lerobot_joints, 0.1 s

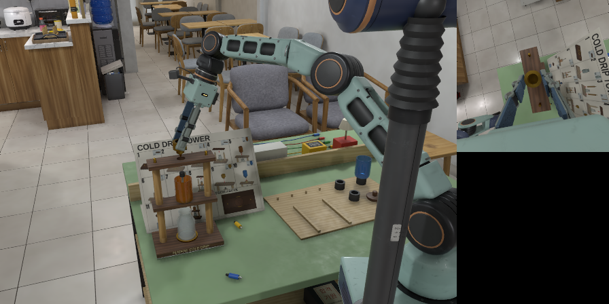R joints -39 44 21 49 8 76 -61, 405 570 356, -16 40 -90, 93 37 0, 39. Torso joints 331. Base. Camera -659 359 805, 91 6 -41, 6 -100 -2
{"j1.pos": -38.5, "j2.pos": 44.1, "j3.pos": 20.6, "j4.pos": 48.7, "j5.pos": 7.9, "j6.pos": 75.9, "j7.pos": -61.1, "grip.pos": 28, "t1.pos": 330.6, "forward.pos": 0.0, "left.pos": 0.0, "turn_left.pos": 0.0}

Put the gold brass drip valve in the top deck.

{"j1.pos": -38.2, "j2.pos": 43.9, "j3.pos": 20.7, "j4.pos": 50.0, "j5.pos": 8.0, "j6.pos": 74.9, "j7.pos": -61.4, "grip.pos": 22, "t1.pos": 330.6, "forward.pos": -0.1, "left.pos": -0.1, "turn_left.pos": 0.0}
